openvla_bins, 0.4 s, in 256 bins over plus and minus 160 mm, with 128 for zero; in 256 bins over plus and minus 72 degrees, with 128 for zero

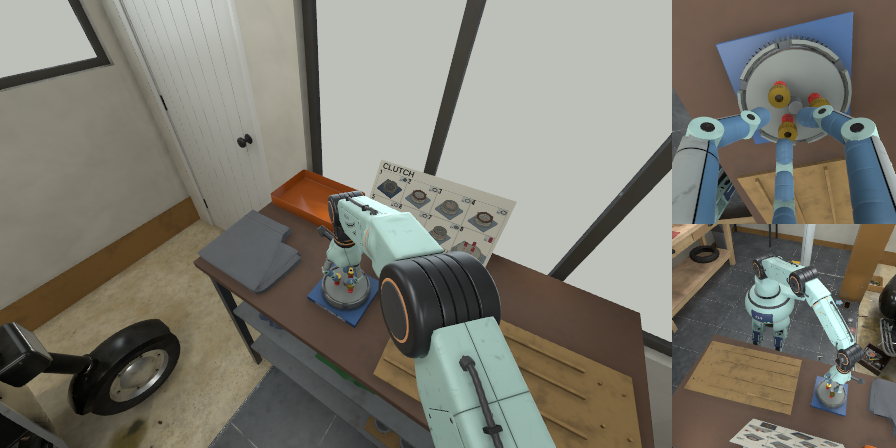R 23 146 808, -1 72 70, 97 -17 19, 30, tips 0 -23 147, 20 11 146, -20 12 146. Base. Camera 776, 0 -72 -70

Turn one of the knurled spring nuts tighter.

118 124 133 128 66 68 58 128 128 128 128 128 128 128 128 128 128 128 128
